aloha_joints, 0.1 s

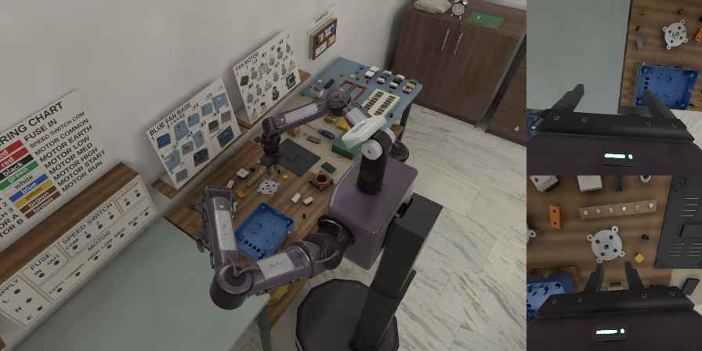R joints 102 26 -121 78 -66 15 143, 570 -178 122, 2 0 -100, -1 -100 0, 38. L joints 140 64 -131 117 -78 12 138, 463 312 283, 20 0 -98, 0 -100 0, 110. Torso joints 763. Base. Camera -173 728 1440, 43 -49 -76, -79 -61 -6
[2.452, 1.118, -2.279, 2.041, -1.367, 0.205, 2.413, 1.00, 1.774, 0.456, -2.114, 1.355, -1.149, 0.253, 2.494, 0.34, 0.763, 0.000, 0.000, 0.000]

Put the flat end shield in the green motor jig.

[2.454, 1.120, -2.278, 2.044, -1.368, 0.205, 2.414, 1.00, 1.698, 0.378, -2.134, 1.239, -1.107, 0.264, 2.483, 0.34, 0.763, 0.000, 0.000, 0.000]
